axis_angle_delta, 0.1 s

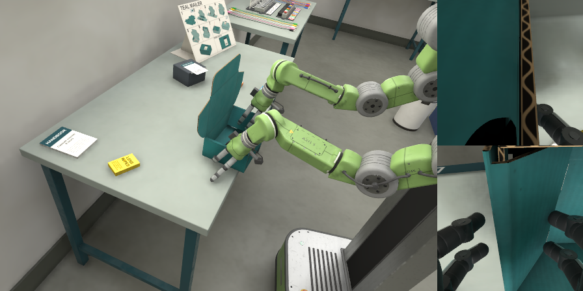R 551 -236 846, 33 -9 -94, 27 96 0, 63, tips 18 -33 147, 18 46 146, -18 45 147, -18 -32 147. L 620 -8 814, 48 -19 -85, 32 95 -3, 126, tips 18 101 130, 18 -107 124, -18 -4 145, -18 16 142. Base. Camera 597 738 1506, 4 -76 -65, -98 -17 13

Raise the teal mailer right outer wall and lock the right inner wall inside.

right position: 0.6 -0.2 -1.0; rotation: -0.33 -0.94 -0.01 8.4; gripper: 5.7; thumb: 0.0 0.5 0.0; index: 0.0 -0.2 0.0; middle: 0.0 0.1 0.0; ring: 0.0 0.5 0.0
left position: -0.3 0.0 -2.3; rotation: 0.01 -0.92 0.40 1.3; index: 0.0 0.0 0.0; middle: 0.0 1.1 -0.5; ring: 0.0 -1.3 -0.4
base: 0.0 0.0 0.0
